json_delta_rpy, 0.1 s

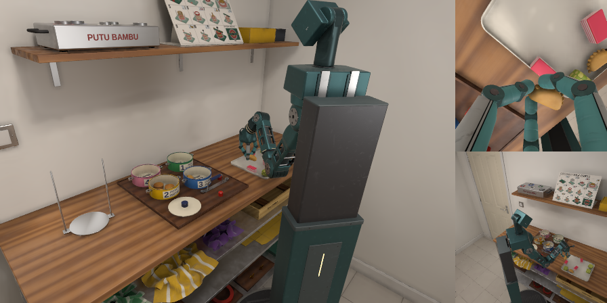R 535 71 103, 10 -7 -99, -67 -74 -2, 15, tips 0 -4 151, 17 10 151, -20 12 152. Base. Camera -792 465 760, 89 -19 -42, -19 -98 4

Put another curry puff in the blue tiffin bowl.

{"arm": {"position": {"x": -5.9, "y": 22.0, "z": 1.2}, "rotation": {"roll": -0.1, "pitch": -0.3, "yaw": 1.2}, "grip": 0.01, "index": {"index_x": 0.8, "index_y": 1.3, "index_z": 0.8}}}
